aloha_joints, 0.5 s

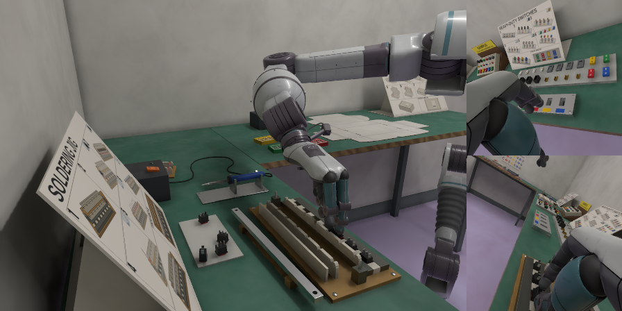R joints 87 82 -67 112 112 -30 -34, 674 -349 847, 18 27 -95, 68 66 31, 0, tips 21 45 153, 24 74 155, 9 56 78. L joints 122 30 -75 113 58 -97 77, 718 -23 1034, 0 0 -100, -100 0 0, 119, tips 22 14 152, 30 -130 154, 6 -130 154. Torso joints 341. Camera 1232 -228 1174, -80 -50 -32, -52 85 -3
[2.135, 0.522, -1.306, 1.975, 1.014, -1.699, 1.339, 1.00, 0.022, 0.014, 0.152, 0.030, -0.130, 0.154, 0.006, -0.130, 0.154, 1.523, 1.437, -1.162, 1.955, 1.956, -0.523, -0.586, 0.00, 0.021, 0.045, 0.153, 0.024, 0.074, 0.155, 0.009, 0.056, 0.078, 0.341]

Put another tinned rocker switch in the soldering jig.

[2.135, 0.522, -1.306, 1.975, 1.014, -1.699, 1.339, 1.00, 0.022, 0.014, 0.152, 0.030, -0.130, 0.154, 0.006, -0.130, 0.154, 1.583, 1.414, -1.183, 2.057, 1.453, -0.621, -0.230, 0.00, 0.024, 0.062, 0.147, 0.027, 0.057, 0.149, 0.009, 0.056, 0.078, 0.341]
